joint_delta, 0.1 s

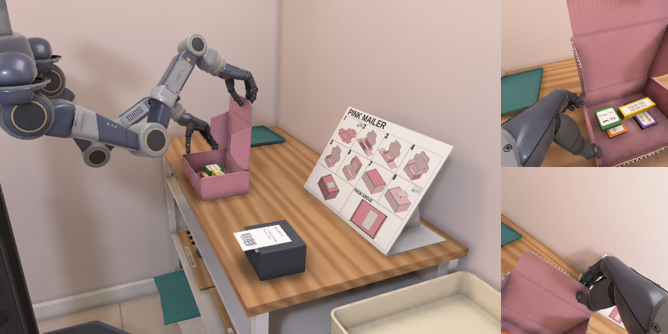R joints -21 70 -13 65 -11 -87 26, 664 32 1135, 26 1 -97, 97 2 26, 9, tips 15 34 125, 21 58 126, 4 58 125, -13 57 122, -27 61 109. L joints 29 30 -23 95 34 -82 18, 555 182 940, 2 -47 -88, -100 -9 2, 89, tips 16 5 124, 21 -98 126, 4 -99 125, -12 -99 122, -28 -99 105. Torso joints 591. Base. Camera 241 -1146 1419, 33 87 -38, 94 -35 0

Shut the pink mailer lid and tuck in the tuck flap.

R500503500495500502500491t500506500i500494500m500495500r500494500l500495500 L501486496494495514486485t485496499i499500499m500500500r500500500l500500500 T499 B500500500
